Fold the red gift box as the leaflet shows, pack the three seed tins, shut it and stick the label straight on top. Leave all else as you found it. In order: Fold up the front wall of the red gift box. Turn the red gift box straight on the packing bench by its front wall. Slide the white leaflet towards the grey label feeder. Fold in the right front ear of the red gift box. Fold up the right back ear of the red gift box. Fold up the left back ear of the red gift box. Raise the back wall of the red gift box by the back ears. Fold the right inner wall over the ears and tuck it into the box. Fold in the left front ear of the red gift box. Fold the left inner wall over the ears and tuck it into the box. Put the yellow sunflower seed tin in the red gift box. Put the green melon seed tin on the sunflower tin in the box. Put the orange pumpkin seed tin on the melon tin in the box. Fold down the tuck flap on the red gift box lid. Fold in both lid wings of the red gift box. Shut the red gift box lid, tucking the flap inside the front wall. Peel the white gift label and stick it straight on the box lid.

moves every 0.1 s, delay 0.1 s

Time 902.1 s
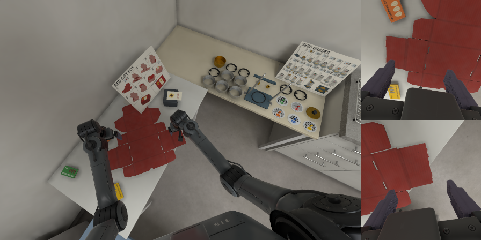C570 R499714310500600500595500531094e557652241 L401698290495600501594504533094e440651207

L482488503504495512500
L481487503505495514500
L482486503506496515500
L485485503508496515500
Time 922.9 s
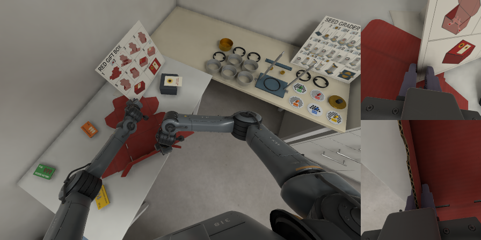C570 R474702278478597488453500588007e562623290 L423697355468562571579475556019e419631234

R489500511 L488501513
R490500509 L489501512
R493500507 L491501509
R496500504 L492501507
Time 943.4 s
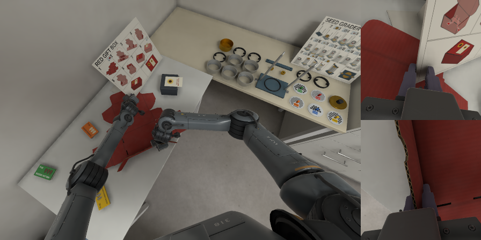C570 R468701284475597496454492589010e559622290 L418698364470561573580474554021e425627241

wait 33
R511506477
hold
hold
hold
hold
hold
hold
hold
hold
hold
hold
hold
hold
hold
hold
hold
R512506477
hold
hold
hold
hold
hold
hold
hold
hold
hold
hold
hold
hold
hold
hold
hold
hold
hold
hold
hold
hold
hold
hold
R511507477491499495500
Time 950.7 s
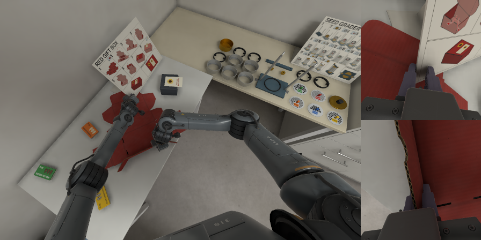C570 R468701284475597496454492589010e560622290 L418698364470561573580474554021e425627241

R511507477490499495500
hold
R511506477491499495500
R511506477490499495500
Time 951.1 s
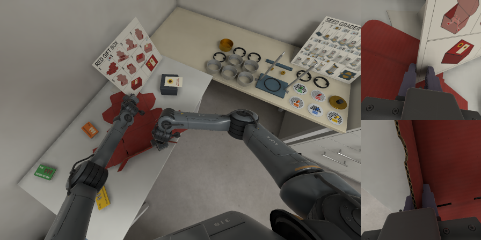C570 R468701284475597494454494589010e559622290 L418698364470561573580474554021e425628241

R511507477490499495500
R512507477490499495500
hold
R511507477490499495500
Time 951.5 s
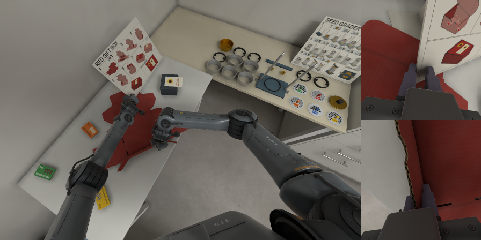C570 R468701284477597492454496589010e558622290 L418698364470561573580474554021e425628241

hold
R511506477490499495500
R511506477490499495500
R511506477490499495500
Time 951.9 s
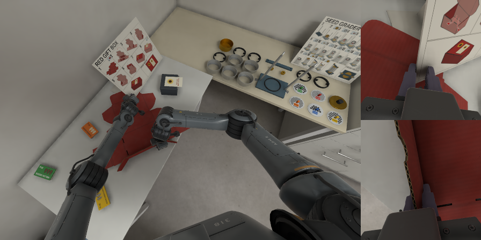C570 R468701284478597490454498589010e557622290 L418698364470561573580474554021e425628241

hold
R512507477490499495500
hold
R512507477490499495500 L490506505
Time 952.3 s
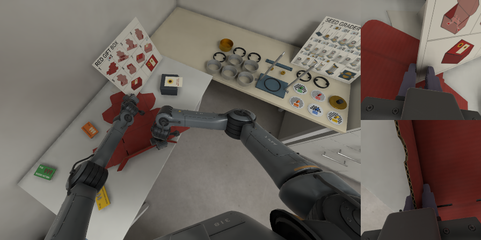C570 R468701284479597488454501589011e556622290 L418698364470561573580474554021e425628241

R512507477490499495500
R512506477490499495500
hold
hold
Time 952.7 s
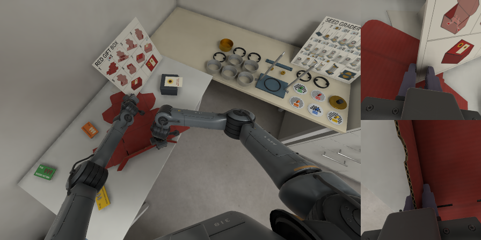C570 R468701284479597487454502589011e555621290 L418698364470561573580474554021e425627241

hold
hold
hold
hold
hold
hold
hold
hold
hold
hold
hold
hold
hold
hold
hold
hold
hold
hold
hold
R512507476
hold
hold
hold
hold
hold
hold
hold
hold
hold
hold
hold
hold
hold
hold
hold
hold
hold
hold
hold
hold
hold
hold
R512506476
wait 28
R513507476
hold
hold
hold
hold
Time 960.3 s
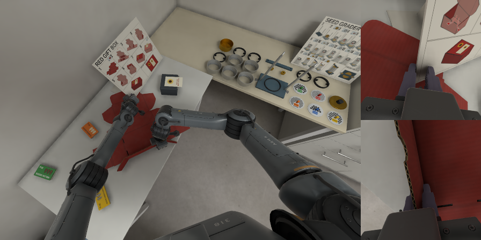C570 R469701284479597487454502589011e556621290 L418698364470562573580474554021e425628241

hold
hold
hold
hold
hold
hold
hold
hold
hold
hold
hold
hold
hold
hold
hold
hold
hold
R512506475
hold
hold
hold
hold
hold
hold
hold
hold
hold
hold
hold
hold
hold
hold
hold
hold
hold
R513507476
hold
hold
hold
hold
hold
hold
hold
hold
hold
hold
R513507475
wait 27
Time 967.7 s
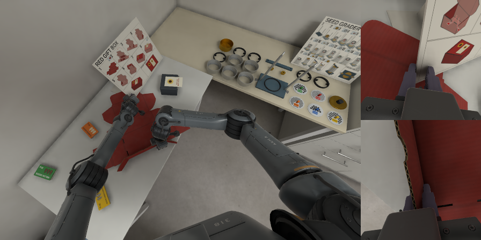C570 R469701284479597487454502589011e556622290 L418698364470562573580474554021e425628241

hold
hold
hold
hold
hold
hold
hold
hold
hold
R513507475
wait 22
R513507475
hold
hold
hold
hold
hold
hold
hold
hold
hold
hold
hold
hold
hold
hold
hold
hold
hold
hold
R513507474
hold
hold
hold
hold
hold
hold
hold
hold
hold
hold
hold
hold
hold
hold
hold
Re495498500
hold
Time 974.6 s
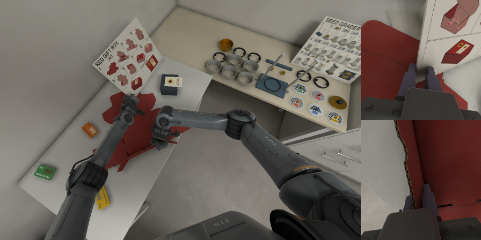C570 R469701283479597487454501589011e556622290 L418698364470562573580474554021e425628241

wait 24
L488506505
hold
hold
R514507474
hold
hold
hold
hold
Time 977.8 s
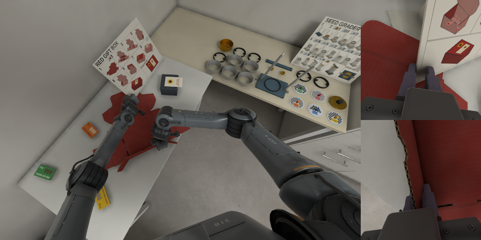C570 R469701283479597488454501589011e556620291 L418698364471562573580474554021e425628241

hold
hold
hold
hold
hold
hold
hold
hold
hold
hold
hold
hold
hold
R513507474
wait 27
R513507474
hold
hold
hold
hold
hold
hold
hold
hold
hold
hold
hold
hold
hold
hold
hold
hold
hold
hold
hold
hold
hold
R513507474
hold
hold
hold
hold
hold
hold
hold
hold
hold
hold
hold
hold
R514507474
hold
hold
hold
hold
hold
hold
hold
hold
hold
hold
hold
hold
hold
hold
hold
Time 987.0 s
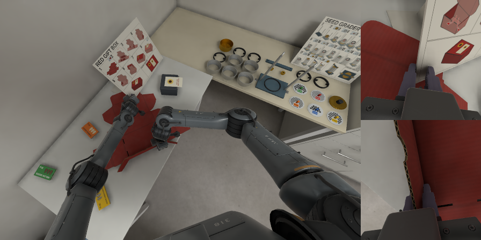C570 R469701283479597488454501589011e557621291 L418698364471562573580474554021e425628241

hold
hold
hold
hold
hold
hold
hold
hold
hold
hold
hold
hold
hold
hold
hold
hold
hold
hold
hold
hold
hold
hold
R513507473
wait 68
R514508474
hold
hold
hold
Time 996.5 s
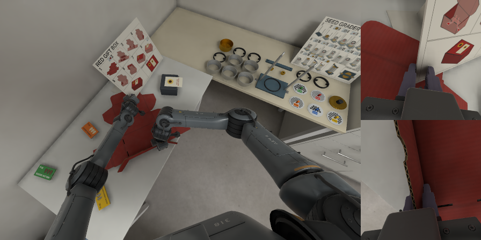C570 R469701283478597488454501589011e557621291 L418698364471562573580474554021e425628241

hold
hold
hold
hold
R513507474
hold
hold
hold
hold
hold
hold
hold
hold
hold
hold
hold
hold
hold
hold
hold
hold
hold
hold
hold
hold
hold
hold
hold
hold
hold
hold
hold
hold
hold
hold
R513507473
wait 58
R514507474
hold
hold
hold
hold
hold
hold
hold
hold
hold
hold
hold
hold
hold
hold
hold
hold
hold
hold
hold
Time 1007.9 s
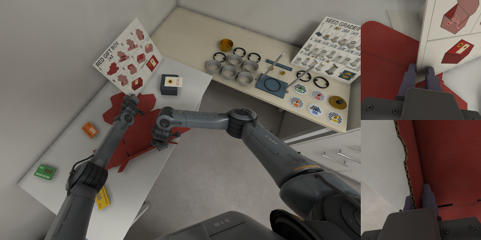C570 R470701283478597488454501589011e557621291 L418698364471562573580474554021e425628241

hold
hold
hold
hold
hold
hold
hold
hold
hold
hold
hold
R513508473
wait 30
L487505506
hold
hold
hold
hold
hold
hold
hold
hold
hold
hold
hold
hold
hold
hold
hold
hold
hold
hold
R514507474
hold
hold
hold
hold
hold
hold
hold
hold
hold
hold
hold
hold
hold
hold
hold
hold
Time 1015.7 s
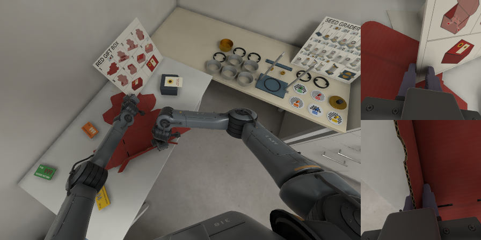C570 R470701282478597488454501589011e557621291 L419698364471562573580474554021e425628241

hold
hold
hold
hold
hold
hold
hold
hold
R513507473
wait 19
R514507474
hold
hold
hold
hold
hold
hold
hold
hold
hold
hold
hold
hold
hold
hold
L487505506499496501500
hold
R514507473
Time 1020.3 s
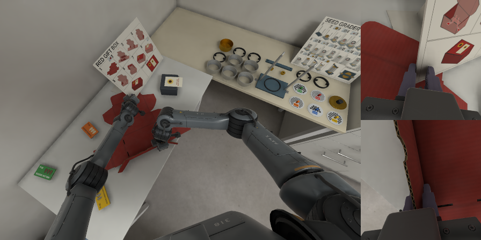C570 R470701282478597488454501589012e557621291 L419698364471562573580475554021e425628241

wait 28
R514508473
hold
hold
hold
hold
hold
hold
hold
hold
hold
hold
hold
hold
hold
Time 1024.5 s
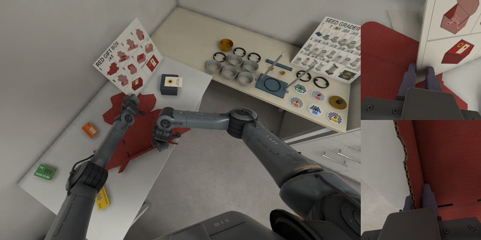C570 R470701282478597488454501589012e558621290 L419698364470562573580475554021e425628241

hold
hold
hold
hold
hold
R514507473
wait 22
R514508473
hold
hold
hold
hold
R514507473
hold
hold
hold
hold
hold
hold
hold
hold
hold
hold
hold
hold
hold
hold
hold
R514508473
hold
hold
hold
hold
hold
hold
L486505506
hold
hold
R515507473
hold
hold
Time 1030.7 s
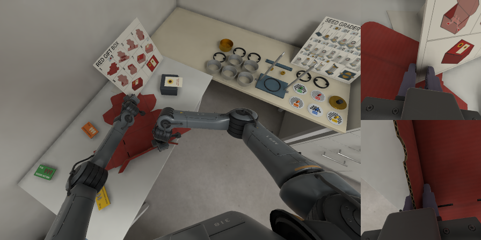C570 R470701282478597488454501589012e558621290 L419698364470562573580475554021e425628241

hold
hold
hold
hold
hold
hold
hold
hold
hold
hold
hold
hold
hold
hold
R514508472
L486505506
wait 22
R515508472
hold
hold
L486506506
hold
hold
hold
hold
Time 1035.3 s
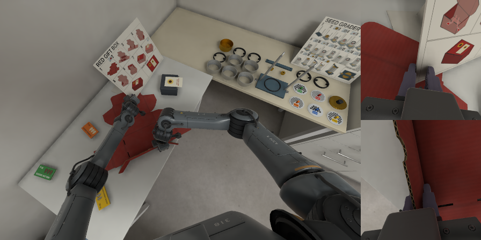C570 R471701282478597488454501589012e559621290 L419698364470562573580475554021e425628240

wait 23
R515507472
hold
hold
hold
hold
hold
hold
hold
hold
hold
hold
L486505506
hold
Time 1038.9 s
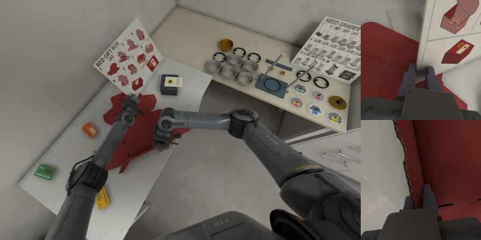C570 R471701281478597488454501589012e559621290 L419698364471562573580475554021e425628240

hold
hold
hold
hold
R515508472
hold
hold
hold
hold
hold
hold
hold
hold
hold
hold
hold
hold
hold
L486506506
hold
hold
hold
hold
hold
hold
hold
hold
hold
R515508472
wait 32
R515508472490498494500
hold
hold
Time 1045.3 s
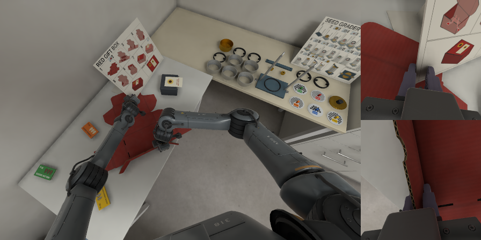C570 R471701281478597488454500589012e559621290 L419698363471562573580475554021e425628240

hold
hold
hold
hold
hold
L486505506
hold
hold
hold
hold
hold
hold
hold
hold
R515507472
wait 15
R515508472
hold
hold
hold
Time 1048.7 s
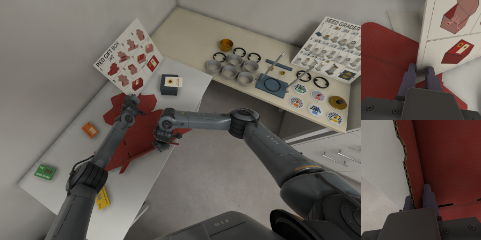C570 R471701281478597488454500589012e559621290 L419698363471562573580475554021e425628240

hold
hold
hold
hold
hold
hold
hold
L486506506
hold
hold
hold
hold
hold
hold
hold
hold
hold
hold
hold
hold
hold
R515508472
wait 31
R515508472
hold
hold
hold
hold
hold
hold
hold
hold
hold
hold
hold
hold
hold
hold
hold
hold
hold
hold
hold
hold
hold
hold
hold
hold
hold
hold
hold
hold
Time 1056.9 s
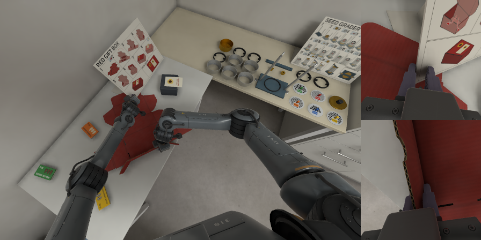C570 R472701281478597488454500589012e560622290 L419698363471562573580475554021e425628240

R515508471
hold
hold
hold
hold
hold
hold
hold
hold
hold
hold
hold
hold
hold
hold
hold
hold
L486506506
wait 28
R515508472
hold
hold
hold
hold
hold
hold
hold
hold
hold
hold
hold
hold
hold
hold
R515507472
hold
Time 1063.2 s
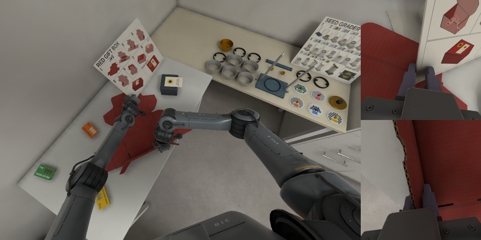C570 R472701281478597488454500589012e560622290 L420698363471562573580475554021e425628240

hold
hold
hold
hold
hold
hold
R515508472
hold
hold
hold
hold
hold
hold
hold
hold
R515508472
hold
hold
hold
hold
hold
hold
hold
hold
hold
hold
R515508472
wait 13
R515508471
hold
L485506506
hold
hold
hold
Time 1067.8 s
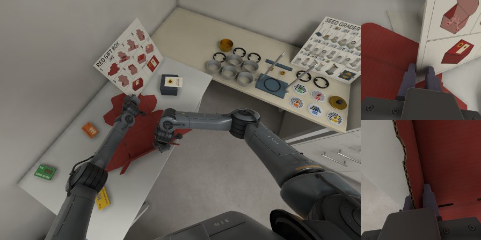C570 R472701281478597488454500589013e560622290 L420698363471562573580474554021e425628240

hold
hold
hold
hold
hold
hold
hold
hold
hold
hold
hold
hold
hold
hold
hold
R515508472
hold
hold
hold
hold
L485506506
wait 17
R515508472
hold
hold
hold
hold
hold
hold
hold
hold
hold
L485506506
hold
L485506506499495501500
hold
hold
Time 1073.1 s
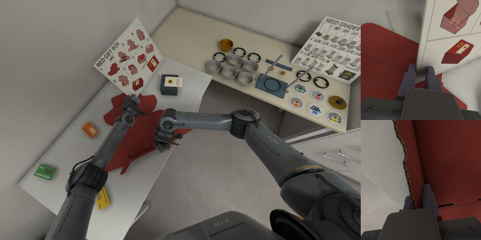C570 R472701281478597488454500589012e560622290 L420698363470561573580475554021e425628240

L485506506498496500500
hold
hold
hold
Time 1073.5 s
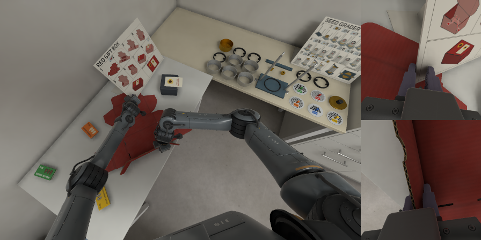C570 R472701281478597488454500589012e560622290 L420698363470562573580474554021e425628240

R515508472
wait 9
L485506506
hold
hold
hold
hold
R515507472
hold
hold
hold
hold
hold
hold
R515508472
hold
hold
hold
hold
hold
hold
hold
hold
R515508472
hold
hold
hold
hold
hold
hold
L485506506
hold
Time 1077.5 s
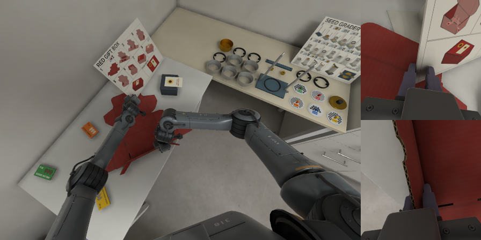C570 R472701280478597488454500589013e561622290 L420698363470562573580474554021e425628240

hold
hold
R515508472
hold
hold
hold
hold
hold
hold
hold
hold
hold
hold
hold
hold
hold
hold
R515508472
hold
hold
hold
hold
hold
hold
hold
hold
hold
hold
hold
hold
L485506506
hold
hold
R515508472
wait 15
R515508472
hold
hold
hold
hold
hold
hold
hold
hold
hold
hold
hold
hold
hold
L485506506
R516508472
hold
hold
hold
hold
R515508471489498493500
hold
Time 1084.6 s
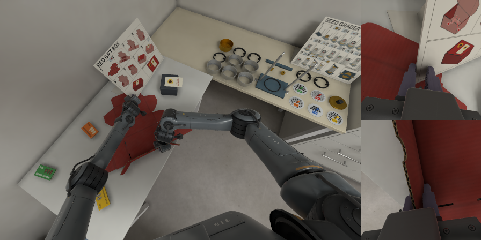C570 R473701280478597488454500589013e561622290 L420698363470562573580474554021e425629240

R515508472490498494500
hold
hold
hold
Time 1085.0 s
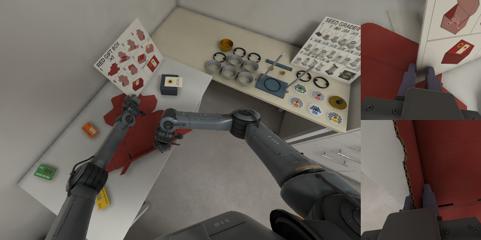C570 R473701280478597488454501589013e561622290 L420698363470562573580474554021e425629240

hold
hold
hold
hold
hold
hold
hold
hold
hold
hold
hold
hold
hold
hold
hold
R515508471
hold
L485506506
hold
hold
hold
hold
hold
hold
hold
hold
hold
R516508472
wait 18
L485506506
hold
hold
hold
hold
hold
hold
hold
hold
hold
hold
R515508471
hold
hold
hold
hold
hold
hold
hold
hold
hold
hold
hold
hold
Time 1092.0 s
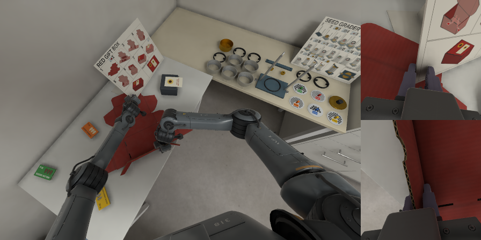C570 R473701280478597488454500589013e561622290 L420698363470562573580474554021e425629240

hold
hold
hold
hold
hold
hold
hold
hold
hold
hold
R516508472
hold
hold
hold
hold
L485506506
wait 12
R515508472
hold
hold
hold
hold
hold
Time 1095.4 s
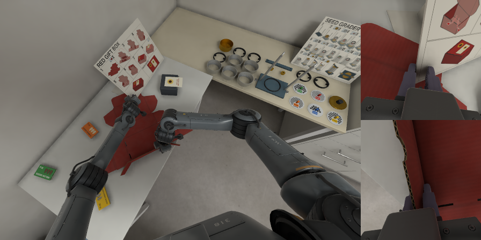C570 R473701280478597488454501589012e561622290 L420698363470562573580474554021e425629240

hold
hold
hold
hold
hold
hold
hold
hold
hold
hold
hold
hold
hold
hold
hold
hold
R516508472
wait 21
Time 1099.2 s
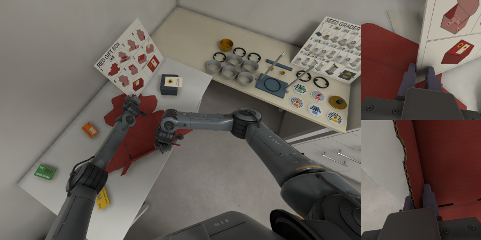C570 R473701280478597488453501589013e562622290 L420698363470562573580474554021e425629240

hold
hold
L484506507
hold
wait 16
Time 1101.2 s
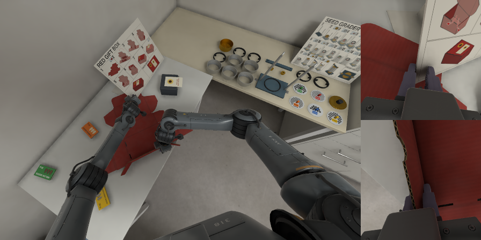C570 R473701280478597488453501589012e562622290 L421698363470562573580474554021e425629239

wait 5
L484506507
hold
hold
hold
hold
L484505507499495501500
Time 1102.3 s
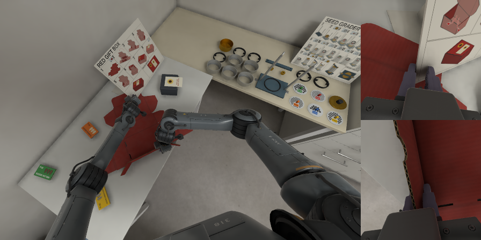C570 R473701279478597487453501588012e561622290 L421698363470562573580474554022e424629239

hold
hold
hold
hold
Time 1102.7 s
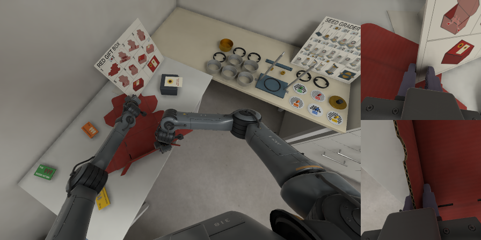C570 R474701279478597487453501588012e561622290 L421698362470562573580474555022e425629239

R515508474490498494500
hold
hold
hold
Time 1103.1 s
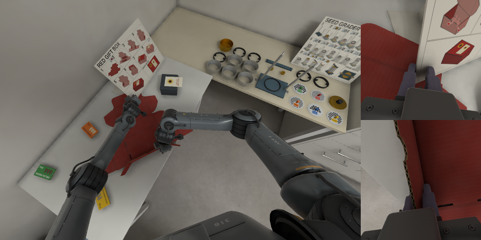C570 R474701279478597487453501588012e561622290 L421698362470562573580474555022e425629239

hold
R515507475
hold
hold
hold
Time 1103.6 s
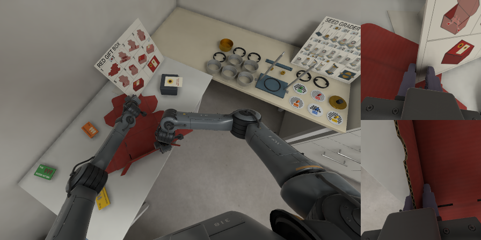C570 R474701279478597487453501588012e561622290 L421698362470562573580474555022e424629239

hold
hold
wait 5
Re495499500
R501500498500500500500e500500500 L501501499500500500500
